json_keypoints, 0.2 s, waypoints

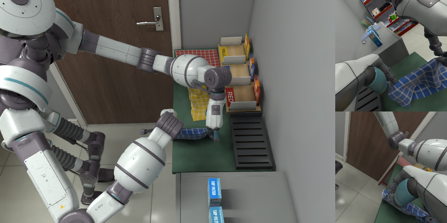R 590 -115 99, 0 5 -100, 0 100 5, 0, tips 20 52 151, 30 69 155, 5 73 152. L 776 -120 96, 1 6 -100, 1 100 6, 0, tips 16 -58 149, 34 -59 154, 6 -80 152. Base. Camera 689 -820 1125, -8 62 -78, 100 3 -8
{"right": {"points": [589.2, -120.8, 218.8, 589.6, -124.7, 98.5, 589.6, -104.7, 99.5], "thumb": [20.4, 51.9, 151.1], "index": [29.9, 69.0, 154.8], "middle": [5.4, 72.6, 152.4]}, "left": {"points": [774.9, -127.0, 215.9, 776.0, -109.9, 96.7, 775.8, -129.9, 95.5], "thumb": [16.2, -58.0, 149.4], "index": [34.3, -59.4, 154.0], "middle": [5.7, -79.9, 152.1]}, "base": [0.0, 0.0, 0.000]}

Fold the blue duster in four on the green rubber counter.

{"right": {"points": [589.4, -134.3, 208.2, 589.8, -135.5, 87.8, 589.8, -115.5, 89.3], "thumb": [23.9, 68.0, 145.0], "index": [29.1, 52.2, 147.8], "middle": [5.6, 70.1, 151.4]}, "left": {"points": [774.9, -141.4, 205.4, 776.4, -121.4, 86.6, 776.1, -141.3, 85.0], "thumb": [24.0, -70.5, 144.4], "index": [28.5, -46.0, 147.5], "middle": [5.8, -78.9, 152.3]}}
